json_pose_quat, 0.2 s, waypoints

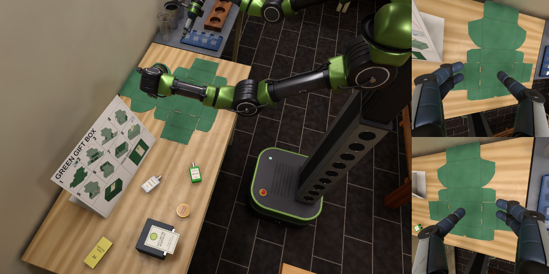R 780 -198 1121, 29 28 -92, 10 -96 -26, 55, tips 0 -36 146, 12 36 146, -12 36 146. L 777 180 1122, 25 -27 -93, -5 -96 27, 59, tips 0 39 145, 12 -38 146, -12 -38 146. Base. Camera 354 932 2089, 13 -51 -85, -95 -30 3
{"right": {"position": [0.780, -0.198, 1.121], "rotation": [0.137, -0.979, -0.031, -0.151], "gripper": 0.055, "thumb": [0.000, -0.036, 0.146], "index": [0.012, 0.036, 0.146], "middle": [-0.012, 0.036, 0.146]}, "left": {"position": [0.777, 0.180, 1.122], "rotation": [0.136, 0.982, -0.008, 0.127], "gripper": 0.059, "thumb": [0.000, 0.039, 0.145], "index": [0.012, -0.038, 0.146], "middle": [-0.012, -0.038, 0.146]}, "base": [0.000, 0.000, 0.000]}

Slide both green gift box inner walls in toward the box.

{"right": {"position": [0.780, -0.197, 1.093], "thumb": [0.000, -0.036, 0.145]}, "left": {"position": [0.777, 0.180, 1.093], "gripper": 0.060, "thumb": [0.000, 0.040, 0.145]}}
